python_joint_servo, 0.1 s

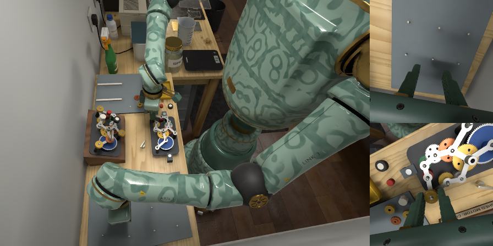R joints 63 19 -100 89 85 -83 116, 388 -63 72, 1 0 -100, 26 96 1, 24. L joints 37 16 -23 67 64 -116 48, 516 260 99, 0 0 -100, 8 100 0, 40. Torso joints 461. Base. Camera 449 394 731, -22 -50 -84, -97 23 12
right.servo_j([1.104, 0.340, -1.753, 1.547, 1.477, -1.456, 2.028])
right.gripper.move(0.024)
left.servo_j([0.652, 0.277, -0.403, 1.162, 1.122, -2.031, 0.844])
left.gripper.move(0.040)
torso.move(0.461)
base.move(0.000, 0.000, 0.000)

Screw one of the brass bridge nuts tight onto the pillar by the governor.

right.servo_j([1.103, 0.343, -1.753, 1.550, 1.475, -1.455, 2.031])
right.gripper.move(0.013)
left.servo_j([0.652, 0.276, -0.404, 1.163, 1.122, -2.032, 0.845])
